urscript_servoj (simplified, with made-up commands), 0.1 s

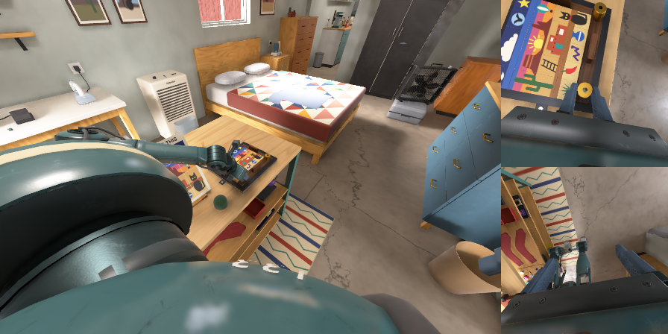R joints 113 58 -94 123 -71 97 -114, 356 -216 319, 0 0 -100, 0 -100 0, 110. L joints 14 77 -42 114 -139 46 48, 442 384 62, 55 0 -84, 1 -100 1, 27. Torso joints 421. Base. Head 39 44. Camera 93 52 573, 56 46 -69, 64 -77 0
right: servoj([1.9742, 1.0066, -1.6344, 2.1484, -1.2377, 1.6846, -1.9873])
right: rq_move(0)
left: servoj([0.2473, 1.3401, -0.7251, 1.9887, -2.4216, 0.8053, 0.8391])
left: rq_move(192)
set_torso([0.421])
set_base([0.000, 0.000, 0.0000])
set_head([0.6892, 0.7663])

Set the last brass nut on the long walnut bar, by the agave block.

left: servoj([0.2440, 1.3331, -0.7299, 1.9768, -2.4235, 0.7929, 0.8264])
left: rq_move(215)
set_base([0.000, 0.000, 0.0001])
